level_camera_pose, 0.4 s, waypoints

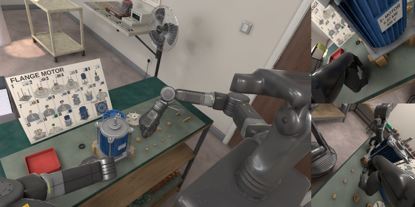R 90 728 655, 0 100 0, -66 0 -75, 0, tips 18 35 106, 19 55 108, 6 44 66, -10 42 59, -21 41 54. L -118 792 466, 0 100 0, 65 0 -76, 0, tips 18 -34 107, 19 -55 108, 7 -44 66, -10 -42 59, -22 -40 53. Base. Camera 1664, 11 62 77, 99 -17 0
R522682414500600500434500425000t500500500i500500500m500500500r500500500l500500500 L470698366500600500565500424000t500500500i500500500m500500500r500500500l500500500 B500500500

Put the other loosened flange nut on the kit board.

R525695416500600499425500434000t500503499i501496498 Lt500497499i501503498
